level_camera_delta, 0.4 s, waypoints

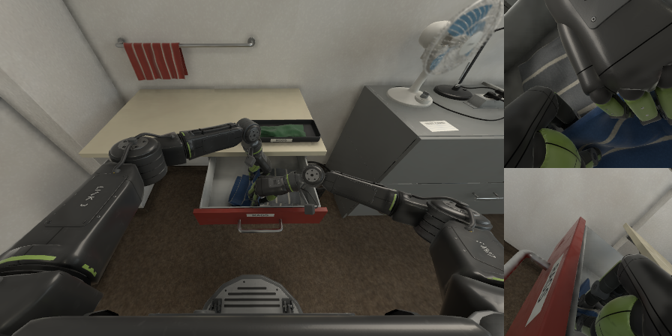R 12 537 307, -40 92 2, -92 -40 0, 0, tips 16 37 126, 22 52 126, 3 52 126, -12 47 122, -27 49 109. L 6 536 412, -39 92 -1, -92 -39 -1, 0, tips 14 -38 123, 17 -54 126, 5 -52 125, -12 -47 122, -28 -49 109. Base. Head 0 49. Camera 1247, 0 75 66, 100 0 0

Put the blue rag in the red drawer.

R506511500500500501499t504537483i497480491m502490495r500500500l500500500 L505511500500500501500t504472487i503519492m500508496r500500500l500499500 B500500500
